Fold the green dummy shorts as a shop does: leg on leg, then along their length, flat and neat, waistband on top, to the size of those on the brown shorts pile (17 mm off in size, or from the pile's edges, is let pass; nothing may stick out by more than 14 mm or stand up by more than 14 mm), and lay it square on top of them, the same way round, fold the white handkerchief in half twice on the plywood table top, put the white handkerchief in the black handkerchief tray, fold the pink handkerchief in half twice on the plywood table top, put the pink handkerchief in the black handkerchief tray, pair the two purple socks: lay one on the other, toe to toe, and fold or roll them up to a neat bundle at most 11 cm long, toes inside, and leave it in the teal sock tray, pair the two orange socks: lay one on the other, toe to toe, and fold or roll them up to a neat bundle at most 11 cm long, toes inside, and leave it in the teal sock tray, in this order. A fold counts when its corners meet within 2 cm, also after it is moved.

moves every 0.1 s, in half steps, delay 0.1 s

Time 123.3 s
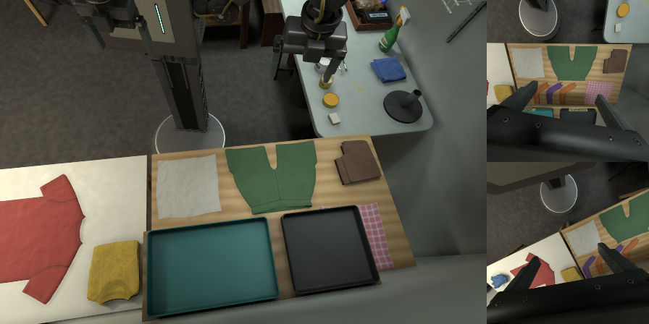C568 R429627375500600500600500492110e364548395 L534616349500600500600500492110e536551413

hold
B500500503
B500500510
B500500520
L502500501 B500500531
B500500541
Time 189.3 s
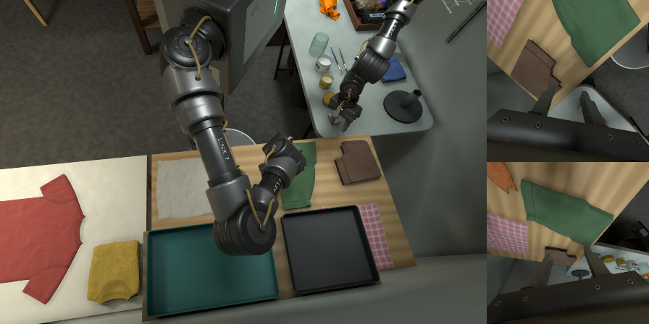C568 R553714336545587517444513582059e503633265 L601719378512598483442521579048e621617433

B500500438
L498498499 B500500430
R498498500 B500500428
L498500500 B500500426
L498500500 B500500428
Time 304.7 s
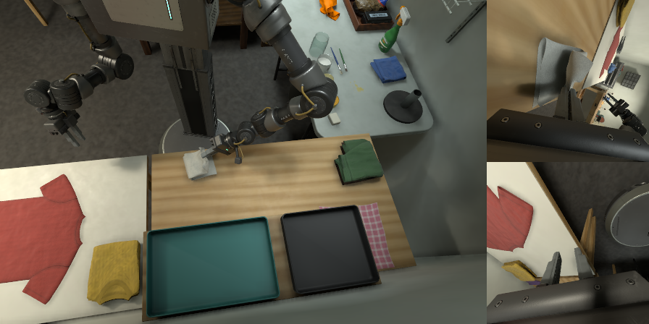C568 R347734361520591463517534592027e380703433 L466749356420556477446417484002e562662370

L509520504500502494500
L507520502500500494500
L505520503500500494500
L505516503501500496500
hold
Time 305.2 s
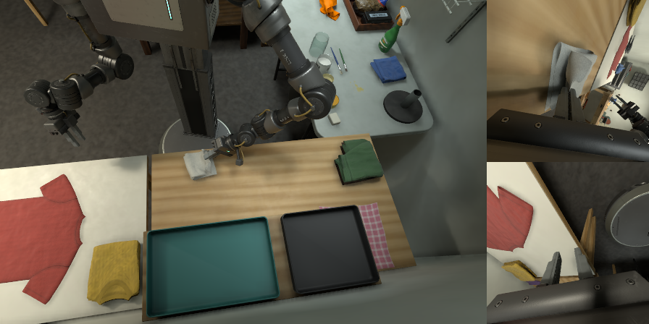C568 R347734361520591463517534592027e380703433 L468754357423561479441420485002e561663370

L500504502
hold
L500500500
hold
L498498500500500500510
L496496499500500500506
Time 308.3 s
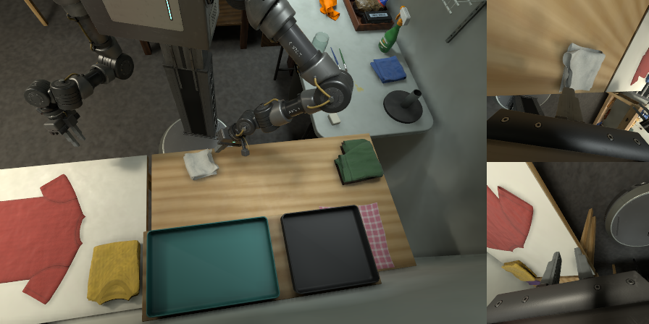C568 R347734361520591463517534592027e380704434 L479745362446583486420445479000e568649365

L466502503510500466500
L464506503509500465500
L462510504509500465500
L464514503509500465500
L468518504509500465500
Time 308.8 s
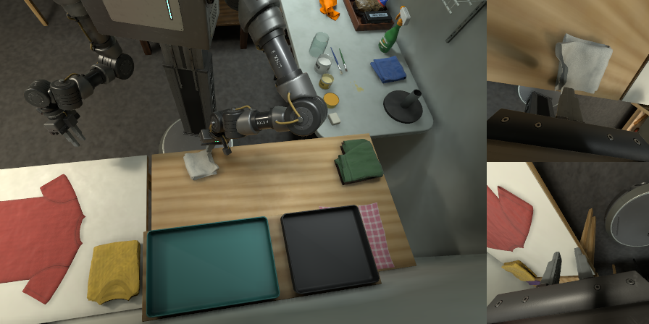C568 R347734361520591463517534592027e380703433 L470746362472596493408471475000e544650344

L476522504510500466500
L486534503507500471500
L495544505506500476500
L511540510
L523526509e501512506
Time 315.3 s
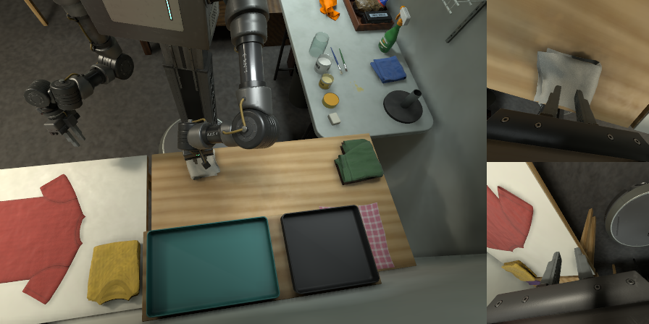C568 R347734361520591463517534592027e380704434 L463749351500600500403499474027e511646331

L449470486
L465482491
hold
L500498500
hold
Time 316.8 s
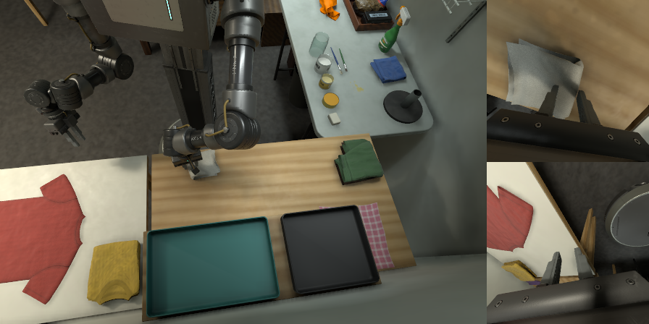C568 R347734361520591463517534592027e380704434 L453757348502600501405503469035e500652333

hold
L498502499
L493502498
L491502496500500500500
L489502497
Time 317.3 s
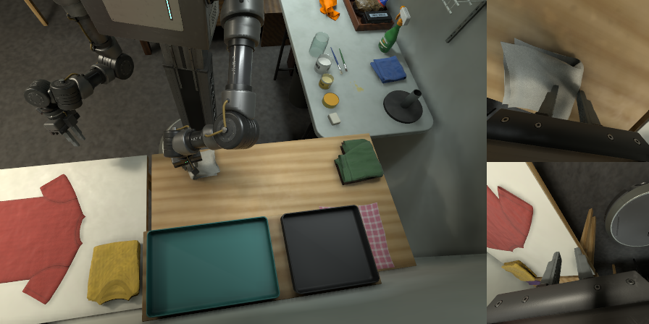C568 R347734361520591463517534592027e380704434 L453759348502600501405503469036e499653333

L493502496
hold
hold
L504502501500500500495
L507502502500500500490
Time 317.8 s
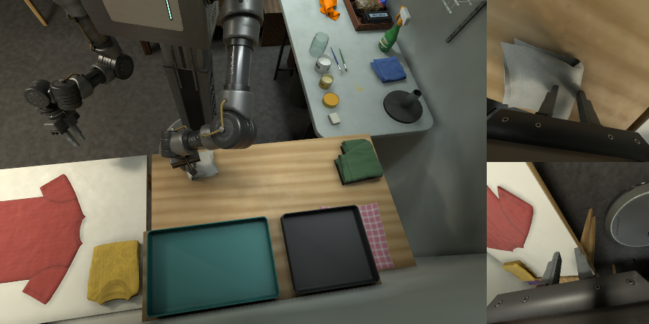C568 R347734361520591463517534592027e380704434 L451759347503600501405503469036e497653334

L509502502e501496498
L509502502500500500490
L509502502500500498500
L509502502
L507502502
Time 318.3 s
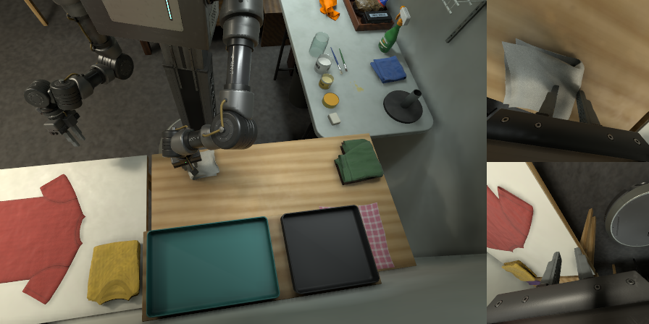C568 R347734361520591463517534592027e380704434 L453759348504600501405504469028e498652333

L506502500500500500490
L507502502501500498490
L507502502501500498493
L507502502
L506502500500500500497
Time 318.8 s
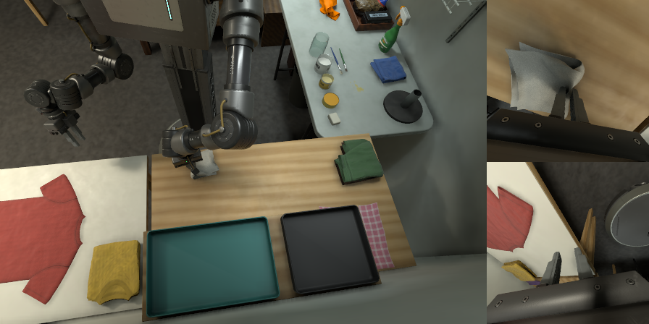C568 R347734361520591463517534592027e380704434 L454759348505600502405505469010e498652333

L507502502
L507502502500500500495
L506502500500498498495
L504504499
hold
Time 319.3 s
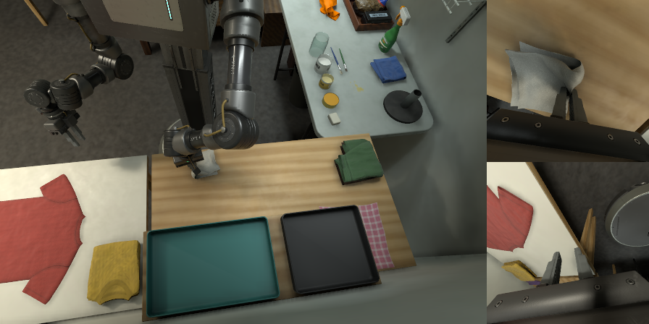C568 R347734361520591463517534592027e380704434 L455758348505600501405506468007e499652333

hold
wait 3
R491498498501500504500 L502494501503500497500
R483498498500502508500 L504482501504500493500
R479498497501502510500 L506474500504500491500
R479498499501502510500 L506470500503500489500
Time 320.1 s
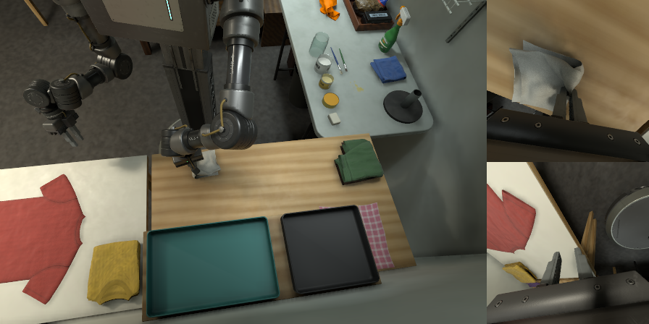C568 R345734361516591463516535592027e379704434 L456756348509600503406509468007e497651333

R477496500501502510500 L511468503503500489500
R479496499499502511500 L514466505505500486500
R481494499499502511500 L516464504505500486500
R481494499499502511500 L518462508505500486500
R479494499501502510500 L518462508504500484500
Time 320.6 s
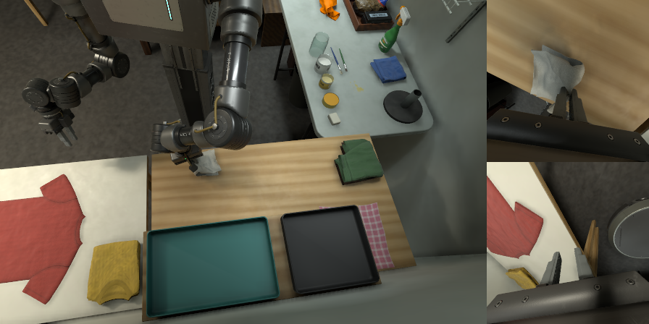C568 R340733360507592463514536592027e376704436 L459748349519598506407520469007e493646330

R479496499501502510500 L517462508504502484500e470464489
R479494497499502511500 L514462507505504486500e466456488
R479494497497502511500 L513462503503506489500e472456489
R478492495497502511500 L511464501502510491500e473458490
R478490495497502511500 L510466499500514494500e471454491
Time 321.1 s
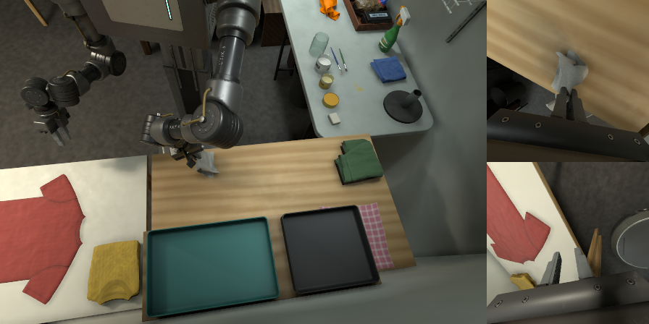C568 R334731360498592462513538592027e372704438 L463738351530595508409531473007e488637328

R478488493497502511500 L508468498499516494500e474462494
R476488494497502511500 L508468498499516494500e478466495
R478488493497502511500 L505468497499516494500
R480486495497502511500 L505466495500516494500e478460495
R482486494497502511500 L505466495500516494500e470452497
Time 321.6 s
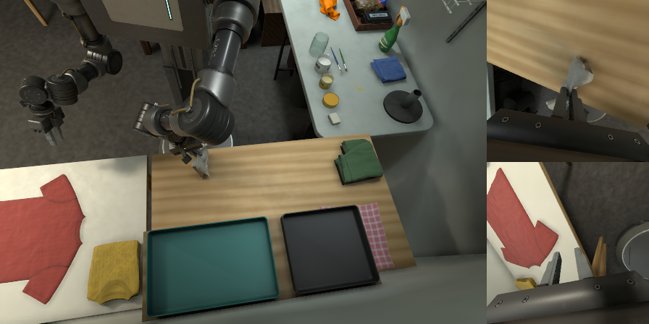C568 R329729358489591459510542590027e368704439 L465730350535594503408535485007e482628326

R484488496497500511500 L502466493499518496500
R486488495496500509500 L500464494499526496500
R488488495496500507500 L502464493499536496500
R488488495494500508500 L501464489497540497500
R488488493494500508500 L499464488497542497500e470464506
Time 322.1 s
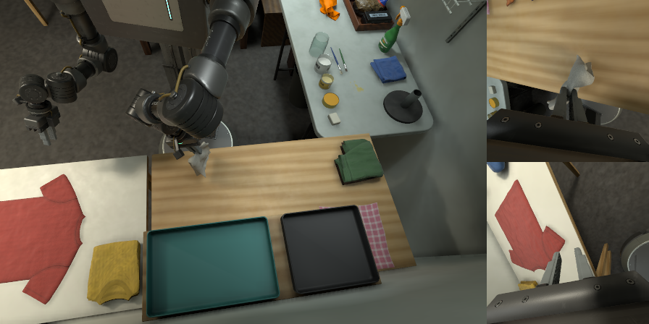C568 R325725357481588457507545589027e363704442 L465721348538592494408538506007e475618326

R490488494496500507500 L499464488497542497500e457448509
R490488494496498507500 L499464488499542496500e459444510
R488488495495498505500 L497464486499542496500e470452510
R490488492495500505500 L496464485497542497500
R492486492496500507500 L499464482497542497500
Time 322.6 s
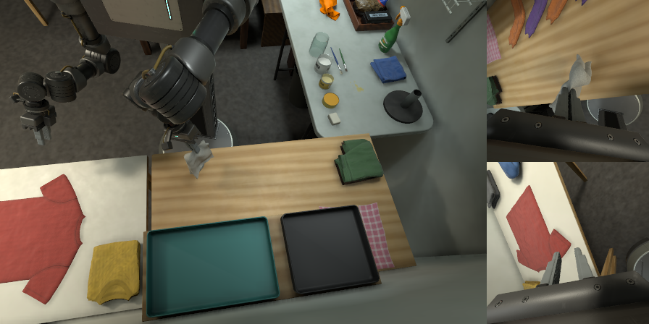C568 R322722356476585453504550587027e366704440 L464712345535591478417541538002e467606328

R492488494496500507500 L497464480497542497500
R490488494493500506500 L495462481497542497500
R490488494493500506500e532502479 L493462481499542496500
R494488491496498507500e523500486 L494462477499540496500
R492488492496498507500e522498490 L494462475497540497500
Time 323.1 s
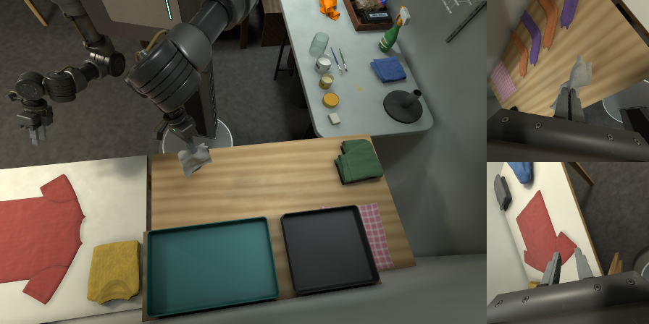C568 R320719354472581449501554584027e371704437 L463703340527589464438545564002e465598330

R494486491494500508500e546498478 L492462475497542497500
R496488493493500506500e555496471 L492462475497542497500
R496488493495500505500e554494468 L491462473498542499500
R498490492497500505500e546494472 L491464473500540498500
Re529494491 L496476483500526498500
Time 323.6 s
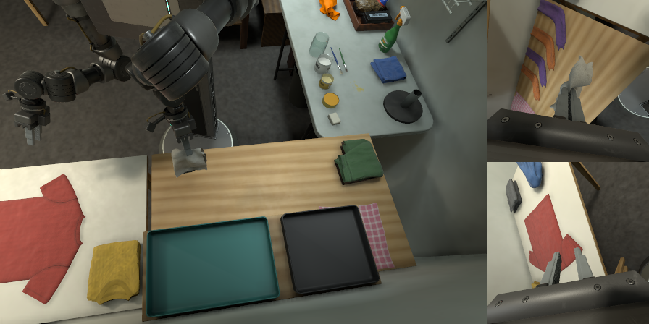C568 R318716352468577445497557582027e381703431 L461693334514588455466547581002e470588330

Re513500511
Re503502520
Re504504522
Re503504528 L498500500
Re504504532
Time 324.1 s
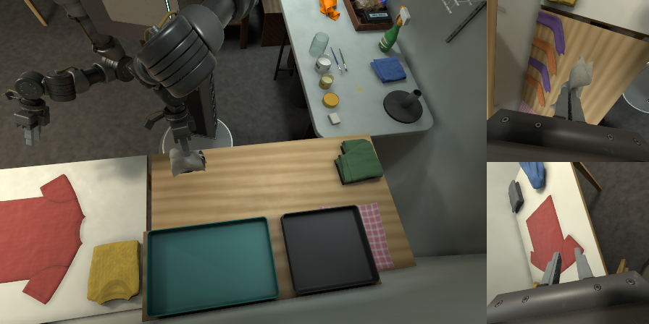C568 R318716351467577445496557582027e384702430 L460691332512588454473548584002e473585330

R501496498499500502500e499504537 L499492494500506500500
R499492496497500503500e491504546 L494478483498522499500
R499490496495498505500e477506545 L489464474497536497500
R500484492493498506500e460504535 L486460471497542497500
R503484487494498508500e444502533 L487460466497542497500
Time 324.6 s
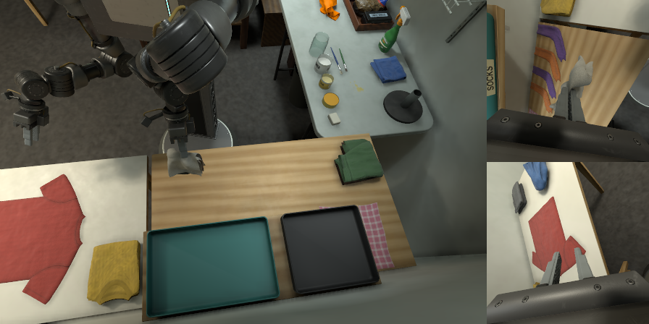C568 R317715351465575444495559581027e381703437 L459686329505587451488549586002e478582329

R503484487494500508500e430500534 L487460464500542498500
R504490491495500505500e439498526 L488466470500536498500
R501494498e463500516 L492480484
hold
hold
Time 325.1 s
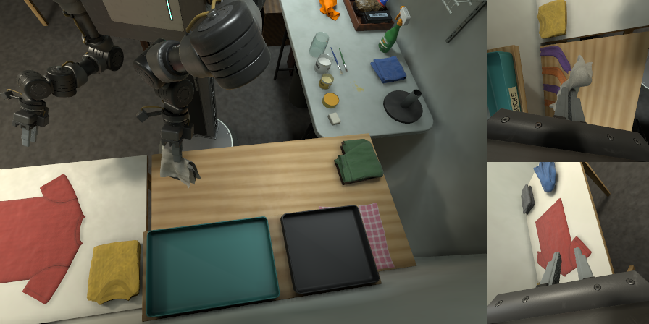C568 R318712349462571441492561579027e368704444 L456679322493587451512550586002e495577329

hold
hold
L502502501500502500500
L502500501
hold
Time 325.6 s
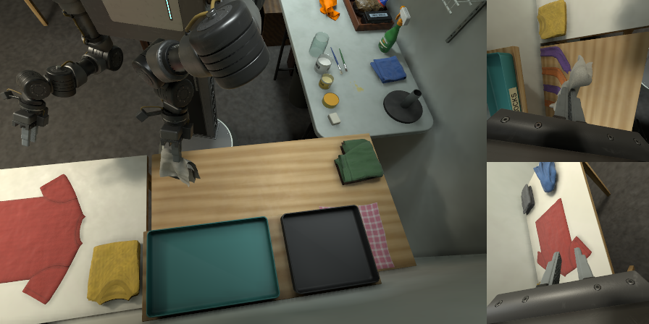C568 R318712349462571441492561579027e368704444 L456679322493587451512550586002e495577329

hold
hold
hold
hold
hold
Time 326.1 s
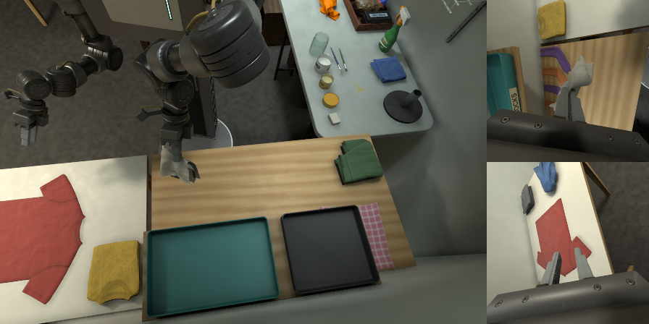C568 R318712349462571441492561579027e368704444 L456679322493587451512550586002e495577329

hold
hold
B500500501
B500500504
B500500510
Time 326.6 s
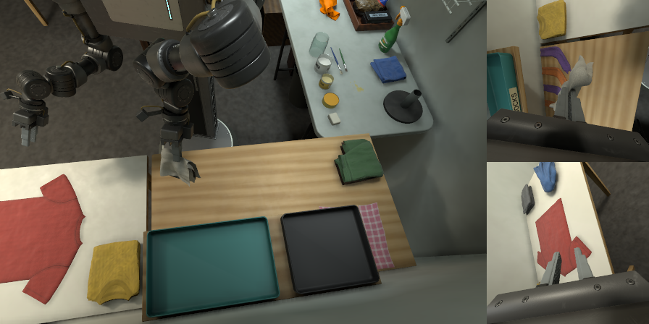C568 R318712348462571441492561579027e368704444 L456679322493587451512550586002e496577329

B500500517
B500500523
R502500500 B500500529
L502500500 B500500534
R502500500 B500500540
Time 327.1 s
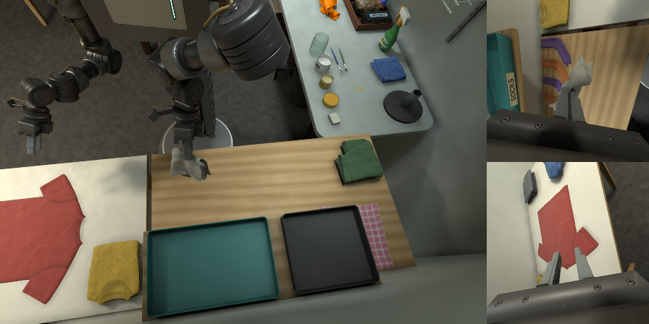C568 R326712339467571438485561578027e368704439 L466679324497587450505550587002e503577333

L502500501 B500500545
B500500551
B500500556
R502498500 B500500559
L502500500500498500500 B500500564
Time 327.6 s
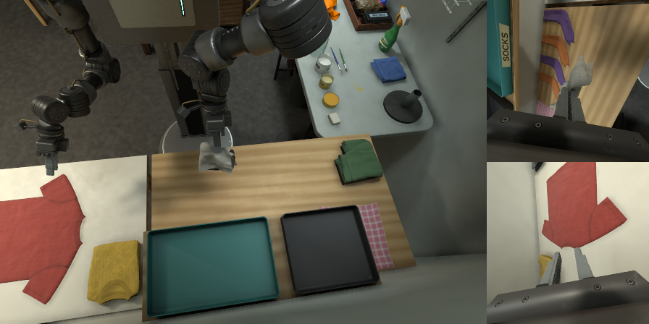C568 R348712320479571433471561574027e369704427 L488679332506587451489550586002e522577346

B500500569
R500500500 L500500502 B500500571
B500500576
B500500579
B500500581
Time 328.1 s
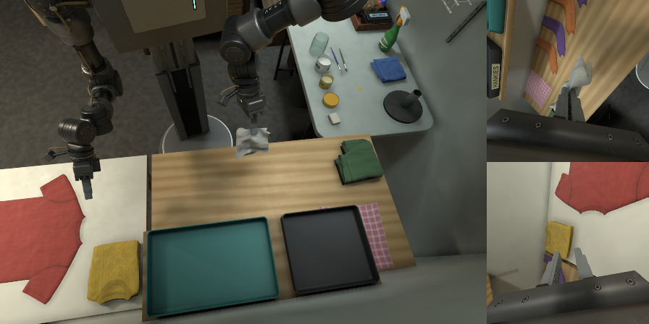C568 R384712300498571430453561563027e376704409 L516679349520587454466550580002e544577371

B500500582
R500500502500498500500 B500500583
B500500584
B500500584
B500500586
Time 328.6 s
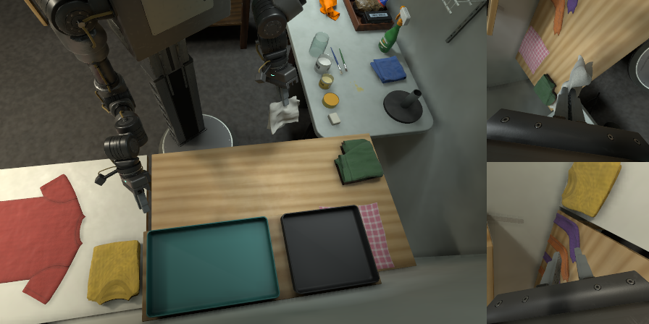C568 R431712291520571433435561545027e390704393 L542679378533587463443550565002e562577408

B500500586
B500500585
B500500583
B500500581
B500500579
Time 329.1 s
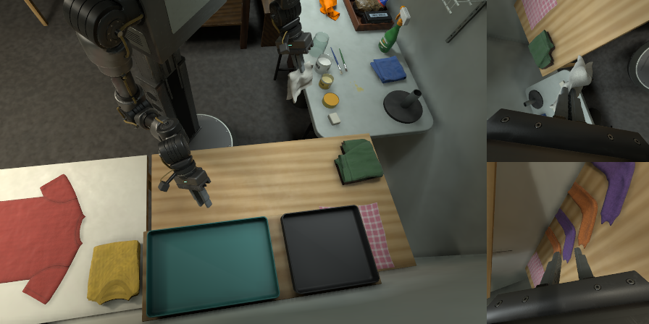C568 R480712297540571443424561522027e409704380 L557679415543587475425550544002e567577449

B500500577
B500500573
B500500571
B500500567
B500500563
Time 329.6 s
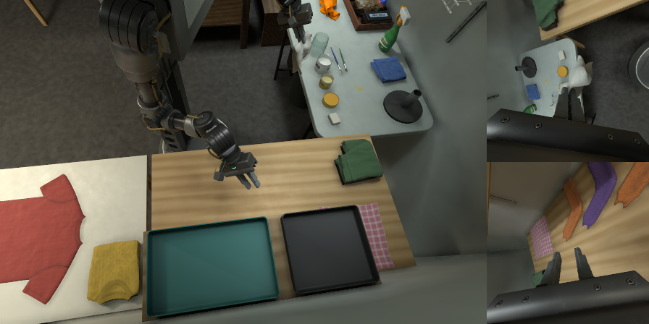C568 R519712315555571456421561500027e428704374 L561679449548587488416550521002e560577485

B500500558
B500500552
R500500498 B500500547
B500500542
B500500537
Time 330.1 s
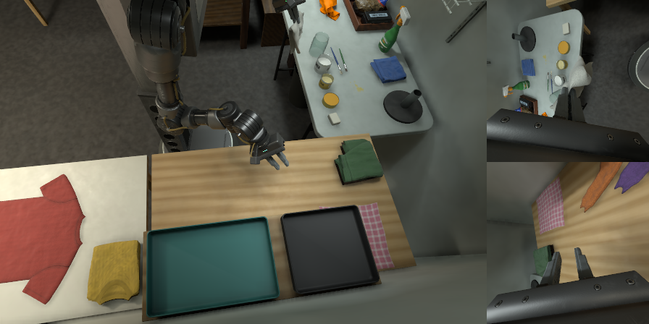C568 R544712334563571468422561484027e443704374 L557679474550587498413550504002e548577511

R498498499500500500500 L500500498 B500500531
B500500525
L501500498 B500500519
B500500513
R500500498 L501498498 B500500507
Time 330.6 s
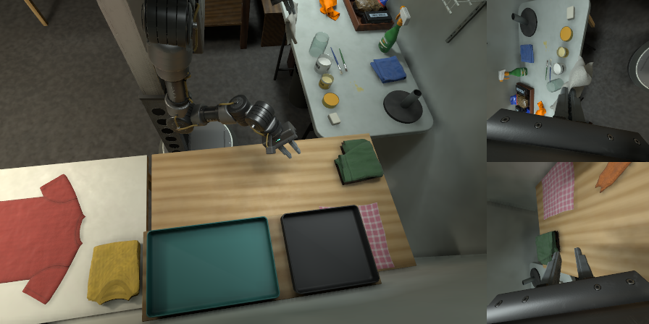C568 R554712345565571474424561477027e450704376 L554679486550587503413550495002e540577522

B503500502
B511500500
B524500500
R506504500 L506504500 B536500500
B547500499
